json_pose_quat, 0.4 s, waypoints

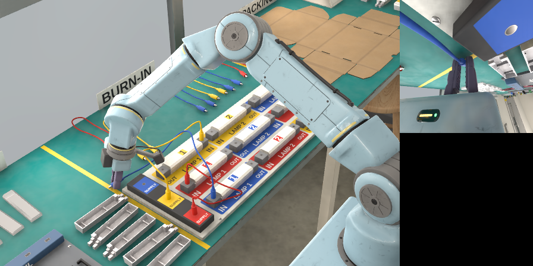R 662 164 818, 11 22 -97, -86 50 1, 10. Base. Camera -180 797 1750, 53 -59 -61, -77 -64 -4
{"arm": {"position": [0.662, 0.164, 0.818], "rotation": [0.106, -0.494, 0.860, 0.070], "gripper": 0.010}, "base": [0.000, 0.000, 0.000]}

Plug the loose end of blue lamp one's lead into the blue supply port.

{"arm": {"position": [0.640, 0.161, 0.964], "rotation": [-0.098, -0.467, 0.878, -0.043], "gripper": 0.000}}
